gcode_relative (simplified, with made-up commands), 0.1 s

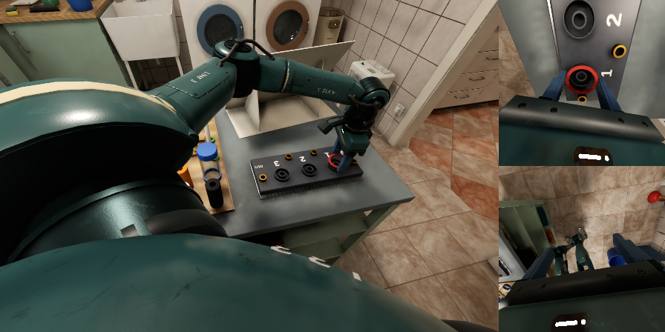R 327 -336 294, 1 -1 -100, -38 -92 1, 110. L 551 207 61, -1 0 -100, 68 74 0, 57. Base. Head 50 49. Camera 80 59 517, 42 50 -76, 76 -65 0

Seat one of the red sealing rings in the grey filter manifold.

T2 G91 G1 X-2.2 Y0.5 Z-3.1 A0.0 B0.0 C0.0 S54.5
